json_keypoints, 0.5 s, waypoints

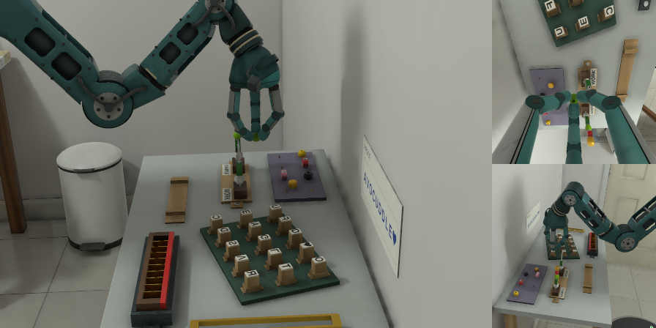R 550 74 138, 0 -1 -100, -88 48 -1, 11, tips 0 -14 153, 12 7 152, -13 7 153. Base. Camera 595 -1143 601, -5 92 -40, 100 4 -3
{"arm": {"points": [549.9, 74.3, 258.1, 564.2, 66.1, 138.2, 536.5, 81.1, 138.0], "thumb": [0.0, -13.9, 152.6], "index": [11.7, 6.8, 152.4], "middle": [-12.6, 7.3, 153.0]}, "base": [0.0, 0.0, 0.000]}

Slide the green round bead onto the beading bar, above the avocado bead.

{"arm": {"points": [515.9, 77.5, 274.8, 524.2, 73.0, 154.8, 506.4, 81.9, 154.9], "thumb": [0.0, -8.4, 150.1], "index": [6.2, 3.3, 148.9], "middle": [-4.4, 1.9, 148.7]}, "base": [-0.1, 0.0, 0.000]}
